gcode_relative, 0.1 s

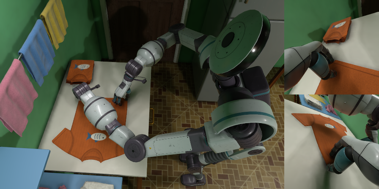R 609 -185 801, 1 0 -100, 72 69 1, 35, tips 21 29 153, 29 85 155, 6 84 154. L 879 -188 801, -1 -1 -100, -69 72 0, 36, tips 21 -27 153, 30 -83 155, 6 -83 154. Base. Camera 469 601 1963, 1 -59 -81, -100 -4 1

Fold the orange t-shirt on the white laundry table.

T1 G91 G1 X0.0 Y0.0 Z0.0 A0.0 B0.0 C0.0 S25.8
T1 M100 (thumb) 0.0 1.0 0.0
T1 M100 (index) 0.0 -1.4 0.1
T1 M100 (middle) 0.0 -1.4 0.1
T2 G91 G1 X0.0 Y-0.2 Z-0.4 A0.0 B0.0 C0.0 S26.9
T2 M100 (thumb) 0.2 -1.1 0.1
T2 M100 (index) 0.0 1.5 0.0
T2 M100 (middle) 0.0 1.5 0.0
